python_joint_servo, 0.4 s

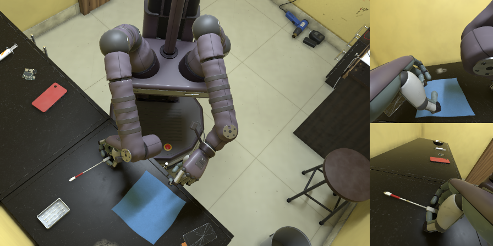R joints -13 40 -8 87 130 -89 0, 561 -260 6, 26 -36 -90, -82 -58 0, 9, tips 16 24 121, 16 61 122, 7 35 79, -9 32 70, -22 32 62. L joints 123 -49 110 94 107 55 -78, 666 -23 125, 18 -57 -80, -85 32 -42, 19, tips 15 -17 122, 15 -67 122, 7 -35 80, -9 -32 70, -22 -31 63. Torso joints 435. Camera 1081 -174 1282, -47 16 -87, 4 99 16
right.servo_j([-0.219, 0.706, -0.144, 1.518, 2.275, -1.551, 0.008])
right.gripper.move(0.009)
right.move_thumb(0.016, 0.024, 0.121)
right.move_index(0.016, 0.061, 0.122)
right.move_middle(0.007, 0.035, 0.079)
right.move_ring(-0.009, 0.032, 0.070)
right.move_little(-0.022, 0.032, 0.062)
left.servo_j([2.150, -0.863, 1.916, 1.647, 1.871, 0.968, -1.357])
left.gripper.move(0.019)
left.move_thumb(0.015, -0.017, 0.122)
left.move_index(0.015, -0.067, 0.122)
left.move_middle(0.007, -0.035, 0.080)
left.move_ring(-0.009, -0.032, 0.070)
left.move_little(-0.022, -0.031, 0.063)
torso.move(0.435)

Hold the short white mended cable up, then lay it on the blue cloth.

right.servo_j([-0.212, 0.722, -0.145, 1.524, 2.274, -1.534, 0.019])
right.gripper.move(0.011)
right.move_thumb(0.016, 0.022, 0.121)
right.move_index(0.016, 0.062, 0.122)
right.move_little(-0.023, 0.032, 0.063)
